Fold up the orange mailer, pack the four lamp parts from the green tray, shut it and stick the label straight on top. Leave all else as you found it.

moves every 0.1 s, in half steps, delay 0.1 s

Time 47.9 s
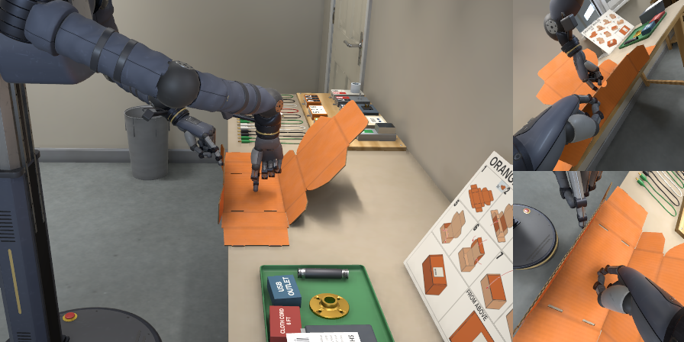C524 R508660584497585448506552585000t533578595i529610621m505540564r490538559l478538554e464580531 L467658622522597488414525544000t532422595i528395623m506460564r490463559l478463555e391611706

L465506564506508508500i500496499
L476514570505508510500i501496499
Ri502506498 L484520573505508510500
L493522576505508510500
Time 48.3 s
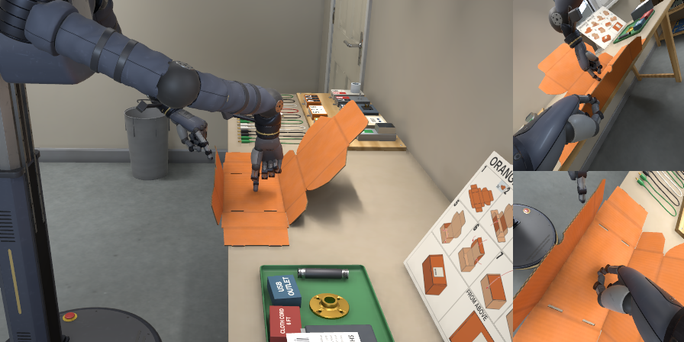C524 R508660584497585448506552585000t533578595i529610621m505540564r490538559l478538554e464580531 L461660635516598491415519549000t532422595i528391622m506460564r490463559l478463555e388601716

L497520575505506510500
L499518570504504508500
L501516559504504506500
Ri502507497 L502510537
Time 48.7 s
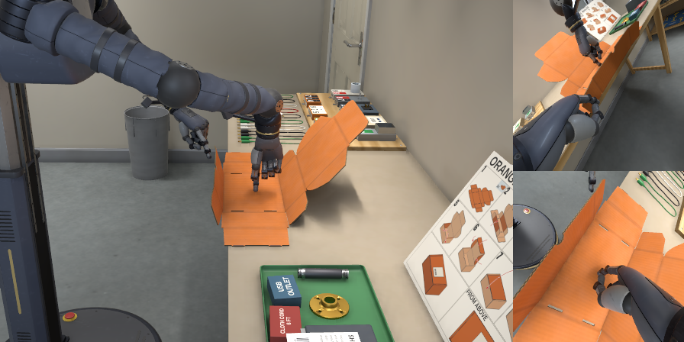C524 R508660584497585448505552585000t533578595i529610622m505540564r490538559l478538554e464580531 L459664651510599493416512553000t532422595i529391622m506460564r490463559l478463555e390588725

L502504511501500503500
L502502501
Ri502507496
L501500496499498497500
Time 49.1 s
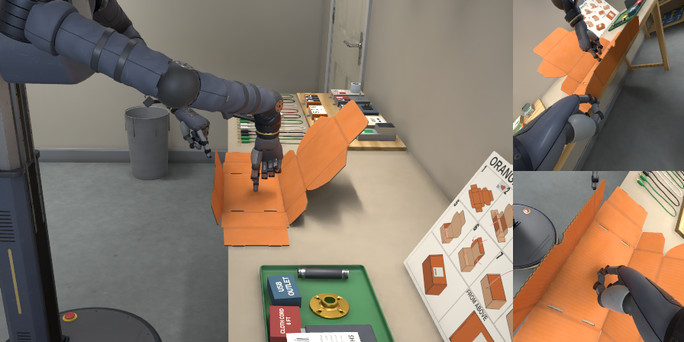C524 R508660584497585448505552585000t533578595i529610622m505540564r490538559l478538554e464580531 L459665654509599494416510553000t532422595i529391622m506460564r490463559l478463555e390585727

L498502474493492489500
Ri502506498 L496502450488484479500
L496500431486480474500e420586437
L498498421486482472500
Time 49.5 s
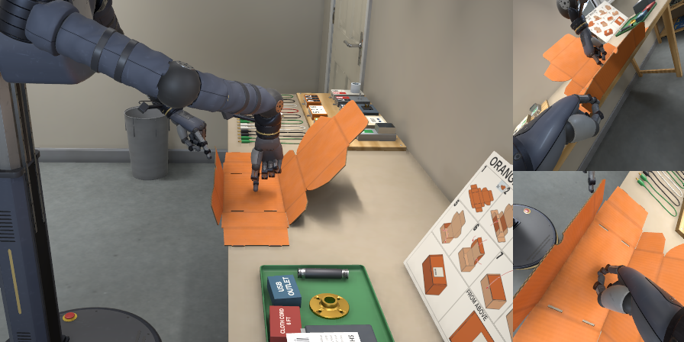C524 R508660584497585448505552585000t533578595i529610621m505540564r490538559l478538554e464580531 L459665644522597488414525544000t532422595i529390622m506460564r490463559l478463555e379597719

L501496410487484470500
L507498401489484471500
L511498400490488473500
L514498403491492476500e442556360
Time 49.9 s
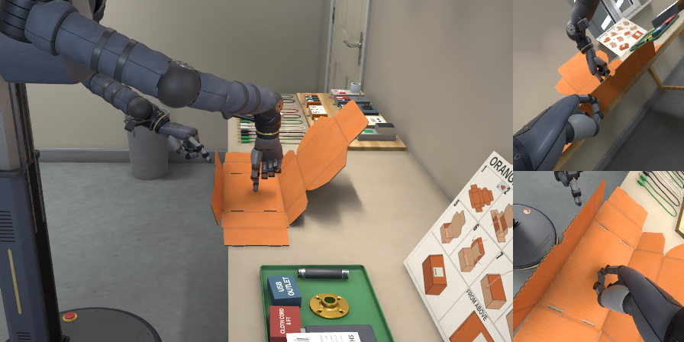C524 R508660584497585448505552585000t533578595i529610621m505540564r490538559l478538554e464580531 L460664626541590484416544532000t532422595i529390622m506460564r490463559l478463555e365612699

Ri503506497 L518500424493496483500e468538390
L524498449497498490500e498524432
L536492474501500503500e549518500
L546484488504500514500e593516544
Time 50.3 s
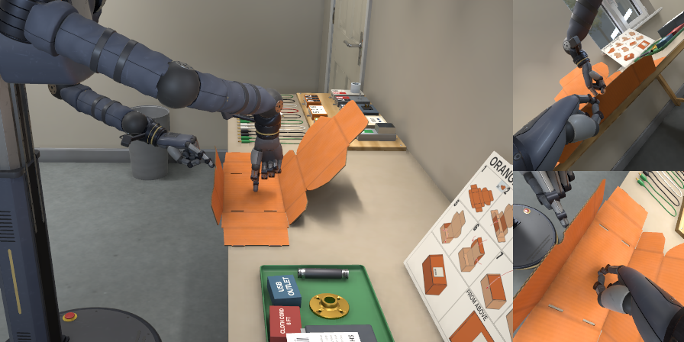C524 R508660583497585448506552585000t533578595i529611621m505540564r490538559l478538554e464580531 L465663611551584482420554528000t532422595i529391622m506460564r490463559l478463555e358621676

L553486499507502523500e617512555
Ri503505498 L555494500509504529500i500498499e621506542
Ri503505498 L551508500512504532500
L542520500512502532500
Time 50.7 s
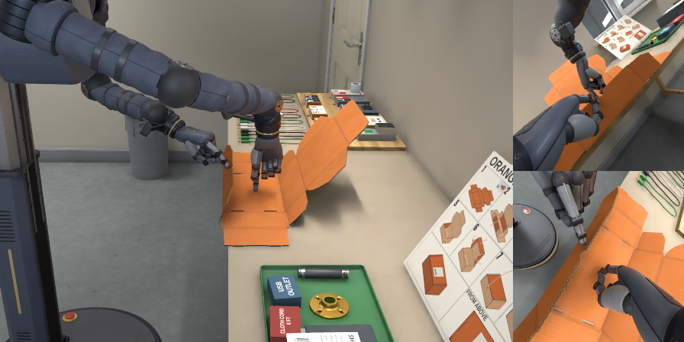C524 R508660584497585448506552585000t533578595i529610621m505540564r490538559l478538554e464580531 L475661611536592487413538532000t532422595i529391622m506460564r490463559l478463555e380624685

L533532503510502531500
Ri502505499 L526540505511502529500
L517544506512502527500
L513554506511502529500i500502501
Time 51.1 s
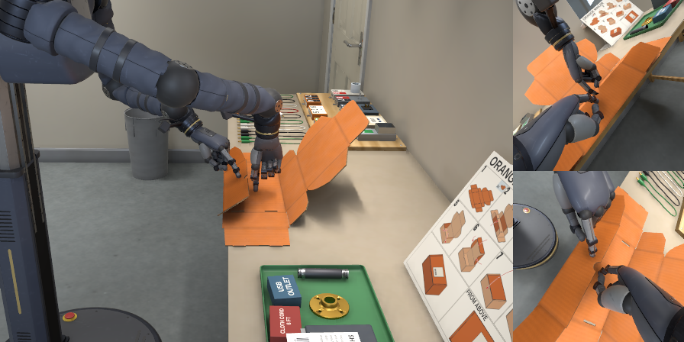C524 R507660584498585448506552585000t533578595i528611621m505540564r490538559l478538554e464580531 L480665611518598492409520535000t532422595i529386619m506460564r490463559l478463555e397623685

Ri504504498 L513554506511500525500i500503502
Ri504503498 Li500509504
L511548506i500512506
L511544504i499514507
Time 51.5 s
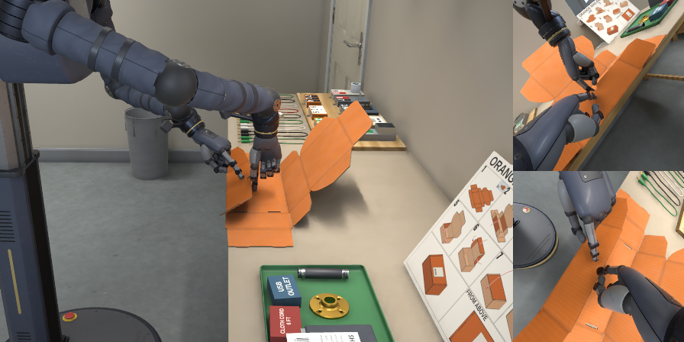C524 R507660584498585447506553585000t532577595i529612621m505540564r490538559l478538554e464580531 L480666612516598491409518537000t532422595i530377615m506460564r490463559l478463555e399623686

Ri503503498 L509544503i499516508
Rt502501498i502502499 L503542503i499518509
Ri502501499 L497542503i499520509
R501508498497500501500i501501500 L495540502i499522510
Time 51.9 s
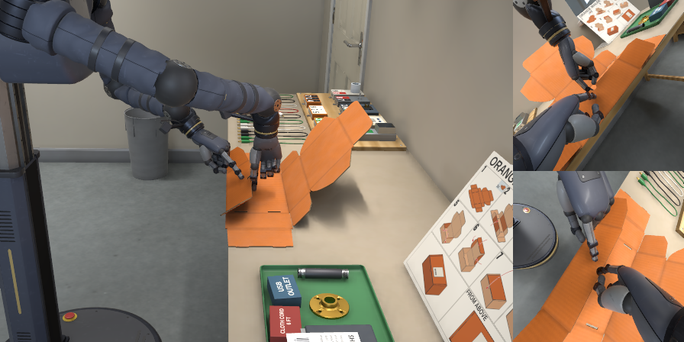C524 R507660584497585448506552585000t532578594i531612620m505540564r490538559l478538554e464581531 L479667612515598492409518537000t532422595i530375614m506460564r490463559l478463555e398623686

R499498497498500499500i500501500 L495538502i498525511
R505482498497498501500i500500501 Li497526511
R511466498495498502500t501500501i499499501 L499530504i496527510
R512454496497500503500t499500501i499497501 Li496528510
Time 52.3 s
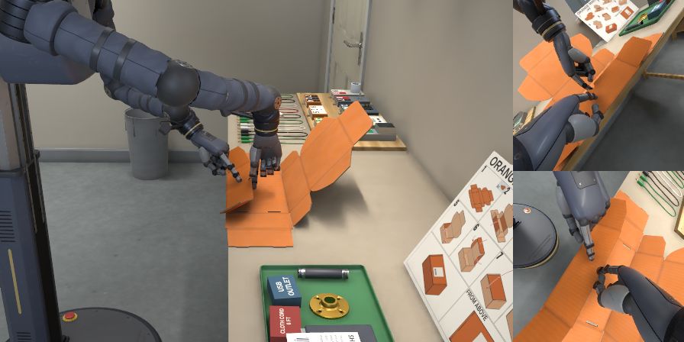C524 R507657583497585447506553585000t534579593i531613621m505540564r490538559l478538554e464580530 L478668611514599492408516537000t532422595i531377615m506460564r490463559l478463555e398623686

R510450491i499499500 Li496530510
R503454486i499499500e507468475 L497534508i496530510
R493462485i499499500 Li495531509
R480476485 Li495531508
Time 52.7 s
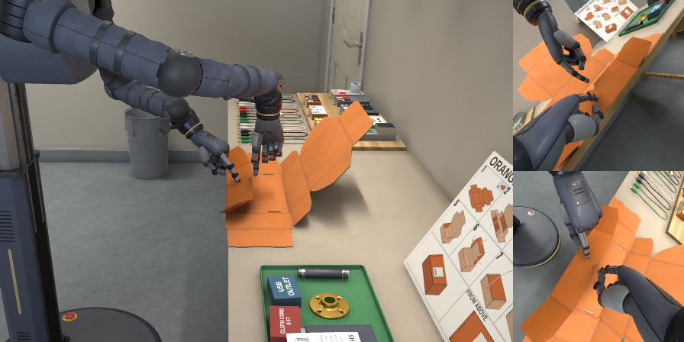C524 R507646581497584446506554584000t533579594i529611621m505540564r490538559l478538554e465574526 L478667611513599492408515537000t532422595i531383618m506460564r490463559l478463555e398623686

R471490486 Li494532508
R477498488 Li494534507
R487502494 Li494531506
Li493531505
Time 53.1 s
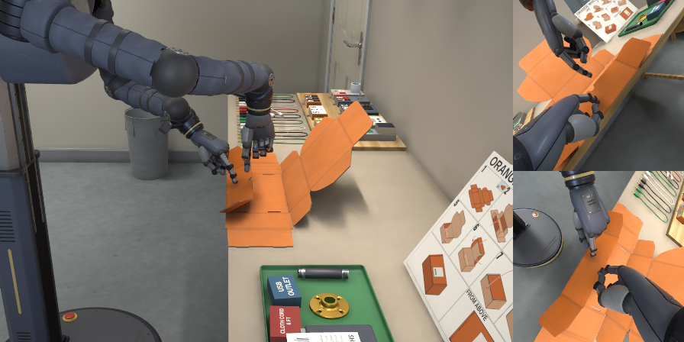C524 R501643578497584446506554584000t533579594i529610621m505540564r490538559l478538554e464572519 L478667610513599492408515537000t532422595i531394622m506460564r490463559l478463555e398623686

R504504501 Li493528504
hold
hold
Li494518502
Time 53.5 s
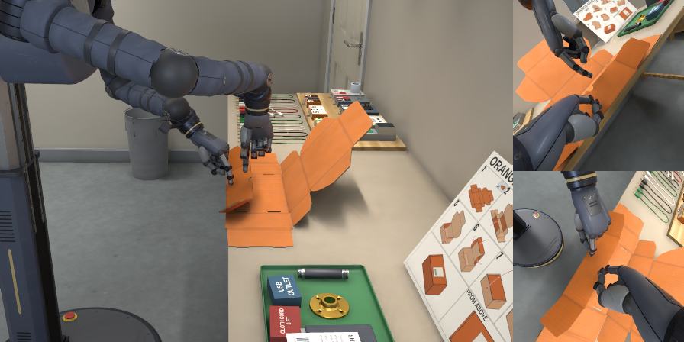C524 R501643578497584446506554584000t533579594i529610621m505540564r490538559l478538554e464572519 L478667610512599492408514538000t532422595i529406625m506460564r490463559l478463555e399623686

R506504500 Li494515501
R510506501 Li494511501
R511506504 Li494509501
Li494506501
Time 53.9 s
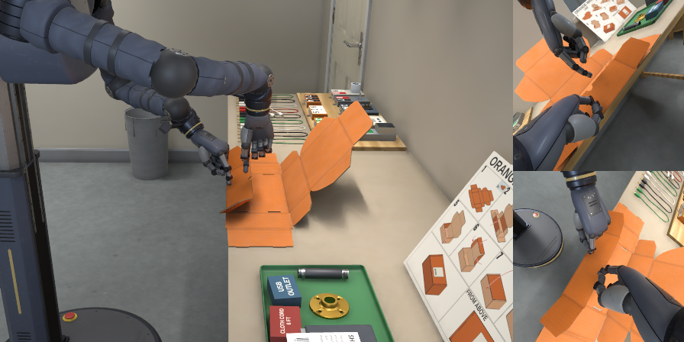C524 R501644578497584446506554584000t533579594i529610621m505540564r490538559l478538554e464572519 L478667610511599493408513538000t532422595i528408625m506460564r490463559l478463555e399623685

Li494504501
Li494502501
R506504500 Li494500501
Li494499501
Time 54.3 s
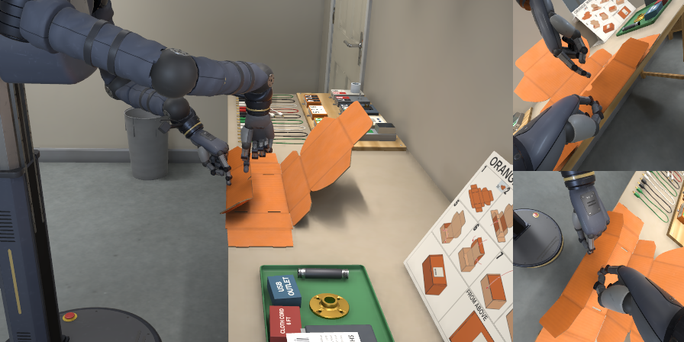C524 R501643578497584446506554584000t533579594i529610621m505540564r490538559l478538554e464572519 L477667610511599493409513538000t532422595i528406625m506460564r490463559l478463555e399623686

R508512501 Li494497500
R508530503497500501500 Li498493499
R504540499 Li499491498
R505536498 Li499492498
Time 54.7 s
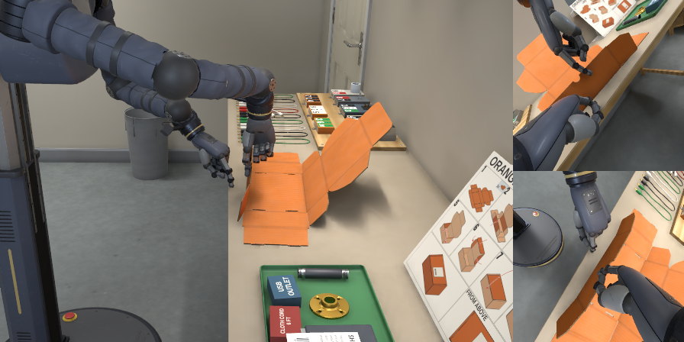C524 R502648579496584445505555583000t533579594i529610621m505540564r490538559l478538554e464573520 L478670612509599495408510537000t532422595i523400625m506460564r490463559l478463555e399623685

R508528496 Li501494498
R508526494 L502512501504498506500i502494498
R508526496 Li503494498
R508524496 L500510500i501495498
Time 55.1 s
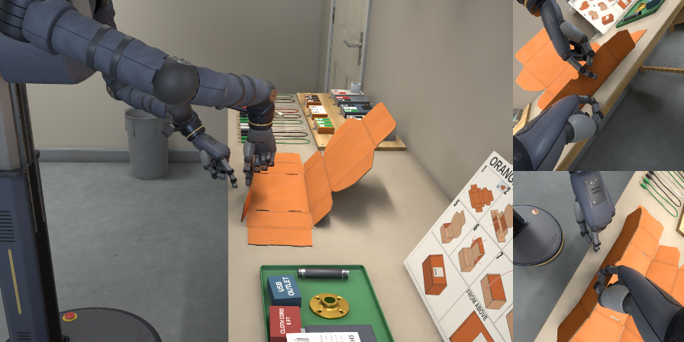C524 R503653578496584445505555583000t533579594i529610621m505540564r490538559l478538554e464576522 L478671612508600496407508537000t532422595i525391622m506460564r490463559l478463555e400623685

R507524498 Li502497499
R509524499 Li502499500
R507520498 Li502501500
R505512498i498501500 Li503501501
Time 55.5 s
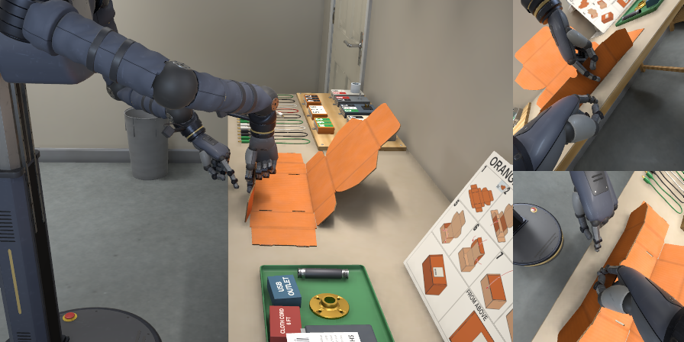C524 R504658577496584445505555583000t533579594i530610621m505540563r490538559l478538554e463579524 L478671612507600497407508536000t532422595i527386620m506460564r490463559l478463555e400623685

Li503502501
Li503503501
Rm500501501 Li503502501
Li503503501
R501500498i500499500 Li502506502
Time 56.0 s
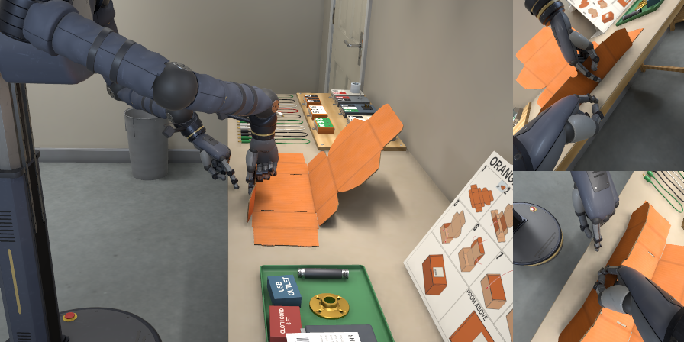C524 R505659577496584445505555584000t533579594i528611621m505540564r490538559l478538554e463579524 L478671613507600497407508536000t532422595i529386620m506460564r490463559l478463555e400623685

R496484501500504500500 L499502497
R493462502500508500500 L499498497500500500500i501507502
R494440506500508500500e511466487 L493484502
R498426512500506500500 L484466509i500505502
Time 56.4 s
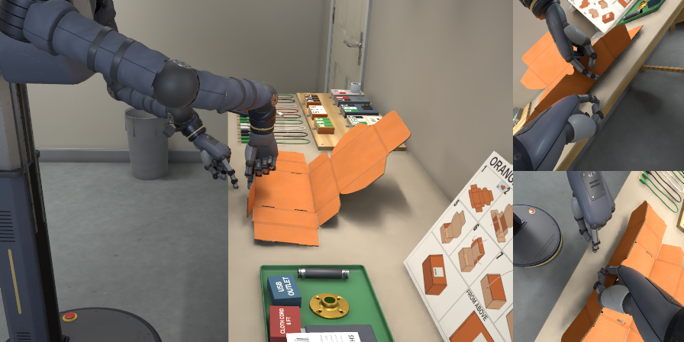C524 R504653577495584446508555583000t533579594i528610621m505541564r490538559l478538554e463578522 L478670612507600497407508536000t532422595i530390621m506460564r490463559l478463555e400623684

R500428517m500499500 L478464520500504500500i499500500
R505438516 L472474533499508497500i499498500
R515458518499500502500 L463482551497514497500i499497499
R529476521499500504500m500500499 L453488569497518497500e469442597
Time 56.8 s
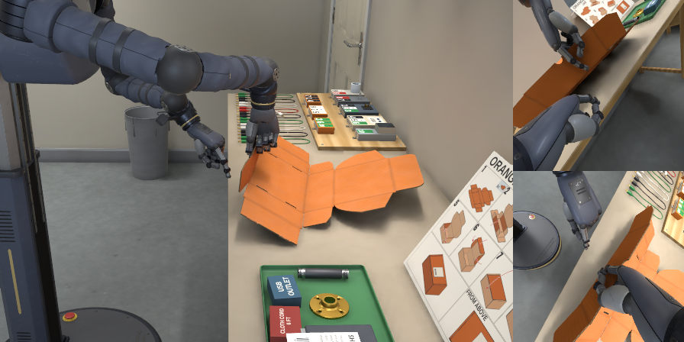C524 R505638581493584446509555583000t533579594i529610621m505540564r490538559l478538554e466569523 L471664619508600496409509541000t532422595i529391622m506460564r490463559l478463555e395618695

R540492526500500506500 L450490578498520495500e467428603
R547500529500500506500 L448490577498520495500e465418596
R536516523501500504500 L455494575499516497500e471416583
R522530516499500502500 L465502577500512500500
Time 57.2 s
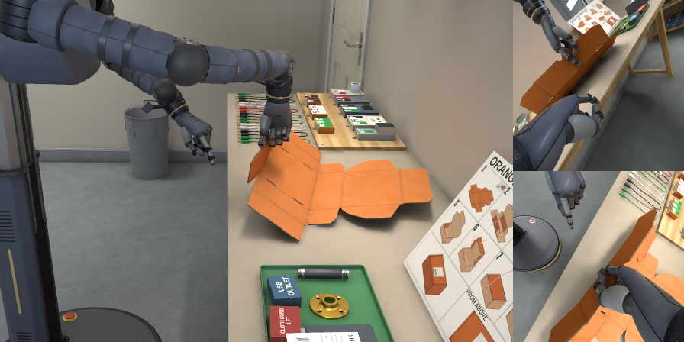C524 R513638586490583445507555583000t533579594i529610621m505540564r490538559l478538554e468569532 L462661634511599493416513552000t532422595i529390621m506460563r490463559l478463555e389606712

R509552510 L473512578501508503500
R503572510 L480518578501506503500
R499576508t500499500 L487518563501504503500
R498566506 L492512542501502503500
